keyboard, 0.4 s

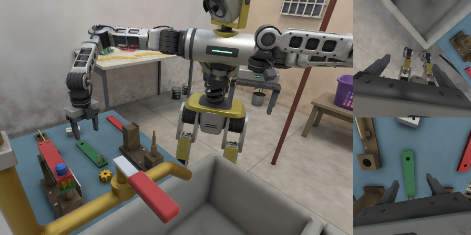R -322 482 698, 1 100 0, 56 0 83, 72. L 247 290 604, 0 100 0, -96 0 26, 110. Base. Camera 568, 3 49 87, 100 -6 0

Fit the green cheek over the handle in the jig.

R> a29 f18 w14 e9
